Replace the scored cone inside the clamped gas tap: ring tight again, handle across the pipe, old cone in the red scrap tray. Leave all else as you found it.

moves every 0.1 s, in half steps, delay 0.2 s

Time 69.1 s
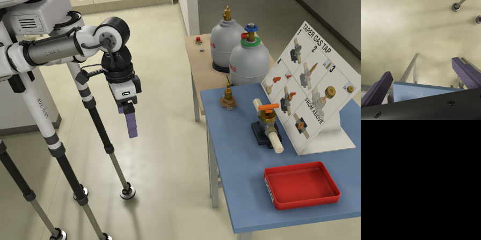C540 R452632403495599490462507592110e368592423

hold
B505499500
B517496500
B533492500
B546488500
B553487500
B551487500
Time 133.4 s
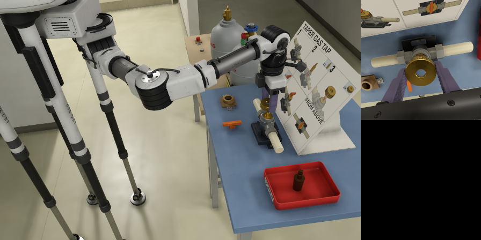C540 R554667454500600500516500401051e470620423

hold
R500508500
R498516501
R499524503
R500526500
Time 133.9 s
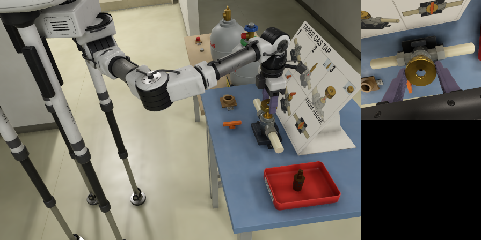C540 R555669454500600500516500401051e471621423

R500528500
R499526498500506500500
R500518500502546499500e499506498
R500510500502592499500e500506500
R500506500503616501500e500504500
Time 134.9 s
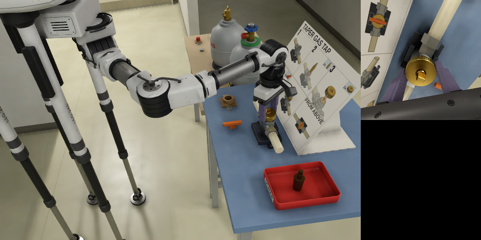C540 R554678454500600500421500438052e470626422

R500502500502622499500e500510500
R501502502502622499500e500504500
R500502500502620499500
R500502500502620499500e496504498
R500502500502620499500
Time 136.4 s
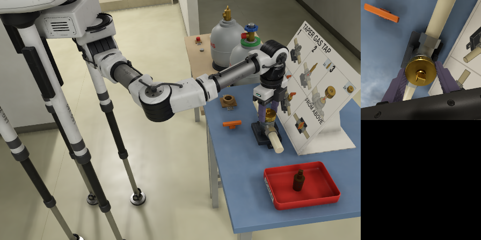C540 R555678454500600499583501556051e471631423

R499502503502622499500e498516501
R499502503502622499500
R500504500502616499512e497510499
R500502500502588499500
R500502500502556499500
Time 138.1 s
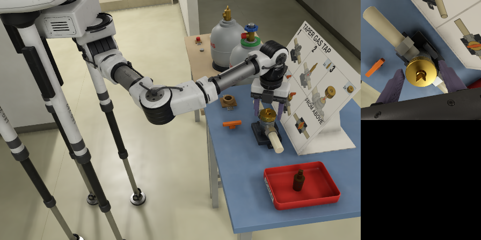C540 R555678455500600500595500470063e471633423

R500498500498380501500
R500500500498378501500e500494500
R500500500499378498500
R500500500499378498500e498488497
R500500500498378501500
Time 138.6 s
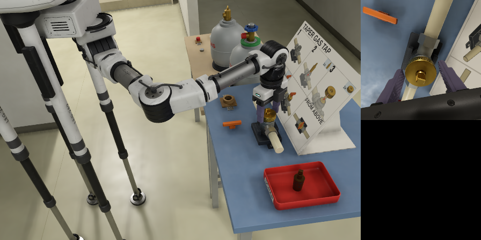C540 R554678455500600500579500561063e471631423

R500498500498378501500
R500498500498380501500e500494500
R500500500500380500500
R500500500500378500500e499488498
R500502500499378498500
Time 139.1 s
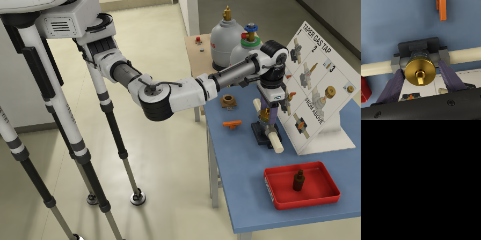C540 R554678455500600500472500596063e471629423

R500500500497378499500
R500500500497380499500e500496500
R500500500498380501500
R500498500498378501500e500492500
R500500500500378500500
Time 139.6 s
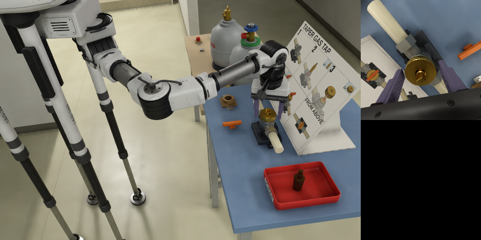C540 R555678455500600500402500521063e470628422

R500500500499378498500e499496498
R500500500499378498500
R500498500497378499500e503492501
R500500500498380501500
R500500500498384501460e500492500
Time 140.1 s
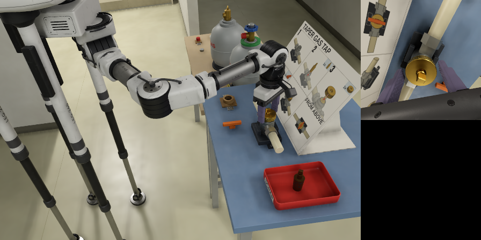C540 R555678455501600500436500424063e470627422

R500498500500412500460
R500500500500444500460
R500502500500472500500
R500500500500490500460
R498500501500500500490
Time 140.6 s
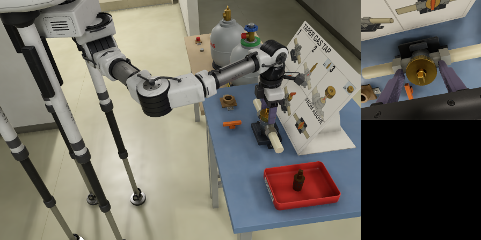C540 R554678455500600500515500401061e470626422

R500500500500500500490
R500500500500500500490
hold
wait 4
R500500500500548500500
R500500500502596499500e503500501
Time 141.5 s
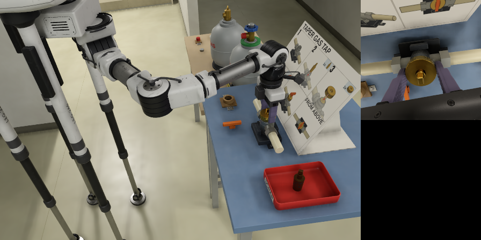C540 R555678454500600500520500402051e470626422

R499500503502620499500
R499500503502622499500e500502500
R499500503503622501500
R498500501504622499500e496502498
R501500502503622498500
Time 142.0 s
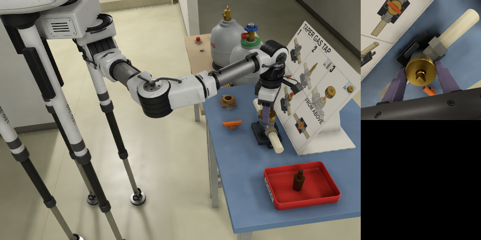C540 R555678454500600499447499415051e470626422

R501500502503622498500e496506498
R501500502503622498500
R501500502503620498500e499504498
R501500502501620497500
R501500502501622497500e496504498
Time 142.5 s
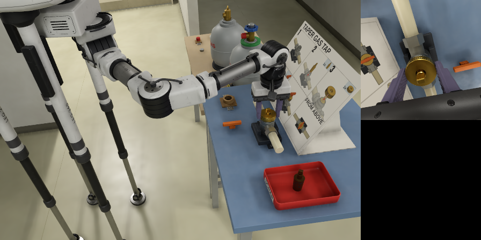C540 R554678454499600500400499507051e471628423

R501500502501622497500
R500500500501622497500e499504498
R500500500501622497500
R501500502502622499500e500506500
R501500502502622499500
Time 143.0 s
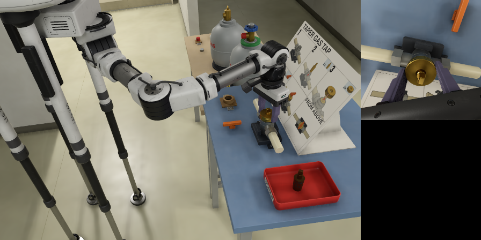C540 R554678454499600500449499586051e471629423

R501500502502622499500e500502500
R500500500502622499500
R500500500502622499500
R500500500502622499500e501510502
R500500500502622499500
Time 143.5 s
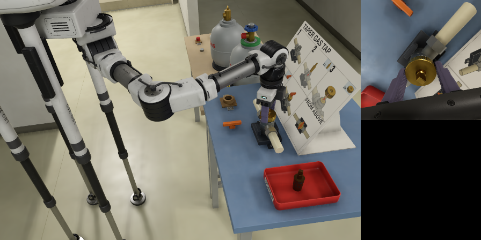C540 R554678454500600500561500579051e471630423

R500500500503622498500e496506498
R500500500503620498500
R500500500502620499500e497508499
R500500500501616497512
R500500500501590497500
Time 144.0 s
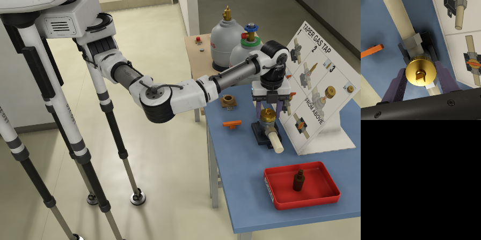C540 R555678454499600500599501484051e471632423

R500500500502556499500e500506500
R498500501500516500500
R498500501499482498500
R498500501499436498500
R500500500499400498500e498490497
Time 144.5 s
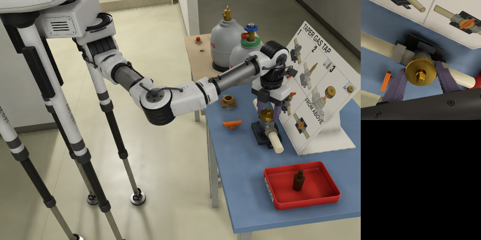C540 R555678455500600500569500427051e471634424

R500500500498384501500
R502500499498382501500e499486498
R500500500498380501500
R500498500500380500500e499490498
R500500500500380500500
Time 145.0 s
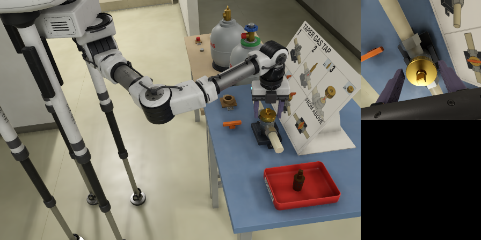C540 R554678455500600500600500499063e471632423

R500500500499382498500e498488497
R500502500497382499500
R500500500498380501500
R500500500498380501500e500494500
R500500500500380500500
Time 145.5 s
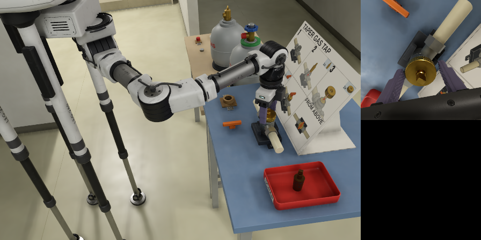C540 R554678455501600500550500587063e470630423

R500498500500380500500e499490498
R500500500498380501500
R502500499497382499500e500494500
R500500500499382498500
R500500500500380500500e499490498
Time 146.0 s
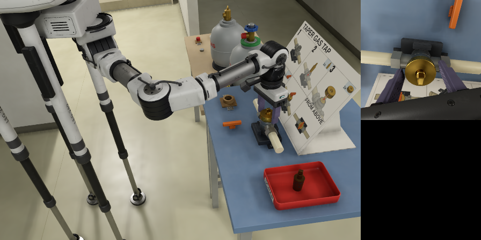C540 R554678455500600500448500585063e470629423

R500502500498380501500
R500500500497380499500
R501496502499382498500e496494498
R500500500500382500500
R500500500498380501500e500490500
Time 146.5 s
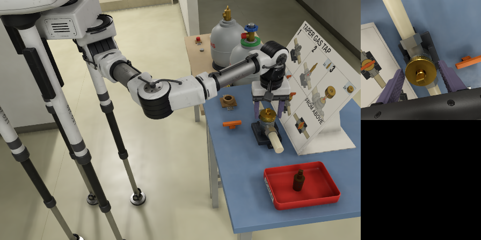C540 R555678454500600500400500507063e470628422

R500502500498380501500
R500498500499380498500
R500500500499382498500e499494498
R500500500497386499460
R500500500498412501460
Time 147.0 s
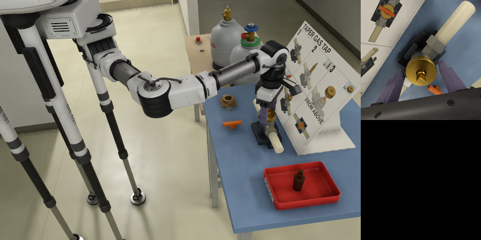C540 R555678455500600500454500411063e470627422

R500500500500444500460
R500500500500474500460
R500500500500490500490
R500500500500498500490
R500500500500500500490
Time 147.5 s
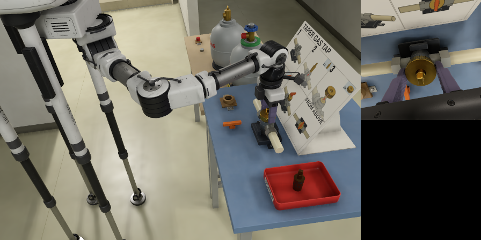C540 R554678454500600500519500402052e470626422

hold
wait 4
R501500502500548500500e500494500
R501500502502596499500
R501500502503620501500
R501500502503622501500e497504499
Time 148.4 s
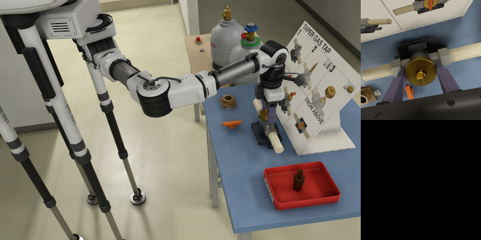C540 R554678454500600500499500400052e470626422

R501500502502622499500
R501500502503622498500e496504498
R501500502503622498500
R501500502503622498500e499504498
R501500502503622498500
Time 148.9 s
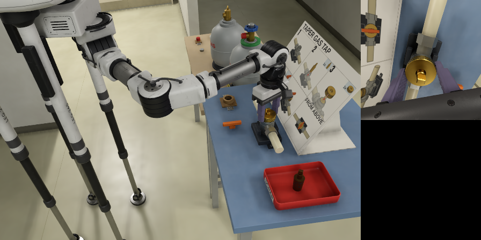C540 R554678454499600499411499454052e471627423

R501500502502622496500e495504496
R500500500501622497500
R500500500501622497500e496506498
R500500500501622497500
R500500500501622497500e499502498
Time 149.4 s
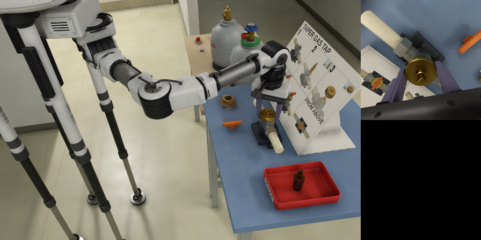C540 R554678454499600500418499557052e471628423

R500500500500622500500
R500500500500622500500e500502500
R500500500500622500500
R500500500502622499500e500506500
R498500501502622499500
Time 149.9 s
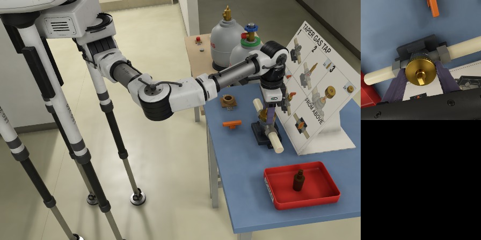C540 R555678454500600500512500599052e470629423

R498500501502622499500e500506500
R499500503502622499500
R500500500502622499500e497508499
R500500500502622499500
R500500500503622498500e496508498
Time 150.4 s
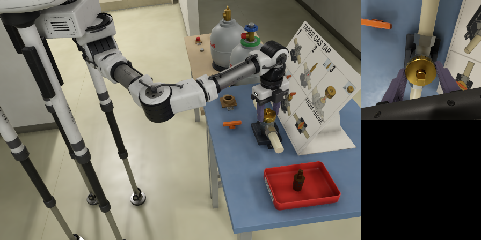C540 R555678454500600499593501536052e471631423

R498500501503622498500
R498500501501616497511
R500500500499588498500e497508499
R500500500500554500500
R500500500501516497500
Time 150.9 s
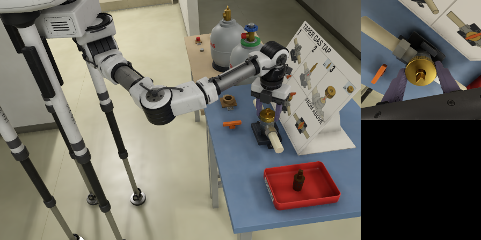C540 R555678454500600500578500438052e471634423

R500502500499482498500
R500500500499438498500e498490497
R500500500498402501500
R500500500498384501500
R500500500500380500500e499494498
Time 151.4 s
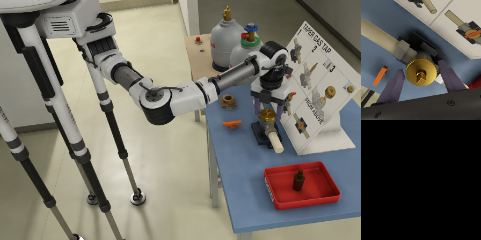C540 R554678455500600500581500441063e471634423

R500500500500380500500
R500498500500380500500e502486499
R501500502498380501500
R500500500497382499500e499490498
R500500500499382498500
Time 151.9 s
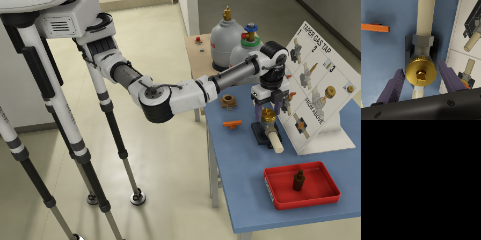C540 R554678455500600500586500550063e471632423

R499500498500380500500e499492498
R500500500498380501500
R500500500498380501500e503490501
R501500502500382500500
R500500500500382500500e499490498
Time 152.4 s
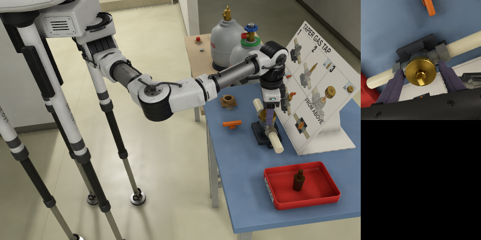C540 R554678455500600500509500600063e470630423

R500500500499380498500
R500500500497380499500
R500500500497380499500e500498500
R500500500498380501500
R499500498498382501500e496490498
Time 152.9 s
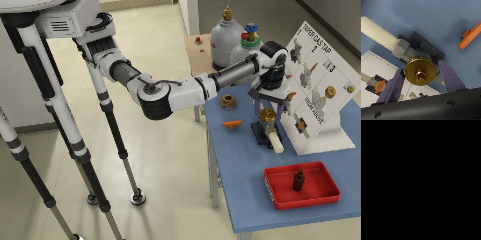C540 R554678455500600500418500557063e470628422

R500500500500382500500
R502498499499380498500
R500500500500380500500e503496501
R500500500498380501500
R500500500497382499500e503492501
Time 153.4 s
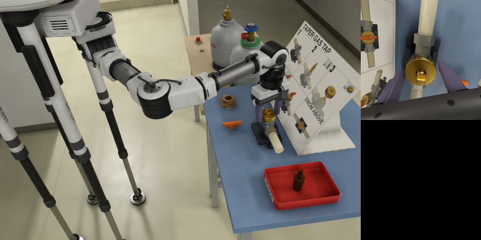C540 R555678455500600500416500446063e470627422

R500498500499382498500
R500500500500386500460e500498500
R500500500500412500460
R500502500500444500460
R500502500500472500500
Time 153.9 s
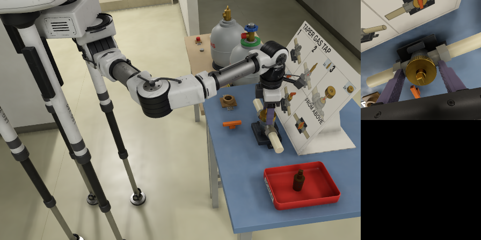C540 R555678455500600500502500400063e470626422

R500500500500490500460
R501500502500498500490
R500500500500500500490
R500500500500500500490
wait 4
R501500502500550500500e500494500
R501500502500598500500
